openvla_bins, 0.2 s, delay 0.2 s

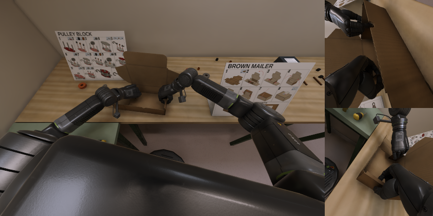R 19 -35 650, 6 49 87, -99 -9 12, 0, tips 16 35 124, 17 55 124, 7 45 61, -10 43 56, -22 42 51. L -178 -93 696, -14 -20 97, -98 16 -11, 0, tips 18 -37 107, 19 -50 108, 6 -45 63, -10 -43 56, -21 -42 51. Base. Head 14 59. Camera 595, 0 -50 -86

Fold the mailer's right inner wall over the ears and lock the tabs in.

124 127 120 129 125 131 14 128 125 128 128 131 128 128 128 128 128 128 128 128 128 128 128 128 128 128 128 128 0 128 128 128 128 128 128 128 128 128 128 128 128 128 128 128 128 128 128 128 128
